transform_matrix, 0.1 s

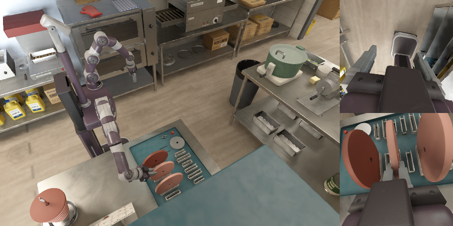R 204 -716 162, 76 6 -65, 6 -100 -2, 16. L 397 185 229, 0 0 -100, 0 -100 0, 94. Base. Camera 35 -1292 1398, 30 60 -75, 89 -45 0
right matrix: 0.652 0.060 0.756 0.204 0.025 -0.998 0.057 -0.716 0.758 -0.019 -0.652 0.162; gripper: 0.016
left matrix: 1.000 0.000 -0.002 0.397 0.000 -1.000 0.002 0.185 -0.002 -0.002 -1.000 0.229; gripper: 0.094
base: 0.000 0.000 0.000

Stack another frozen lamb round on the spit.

right matrix: 0.647 0.062 0.760 0.203 0.024 -0.998 0.060 -0.717 0.762 -0.021 -0.647 0.212; gripper: 0.000
left matrix: 1.000 0.000 -0.001 0.397 0.000 -1.000 0.001 0.186 -0.001 -0.001 -1.000 0.229
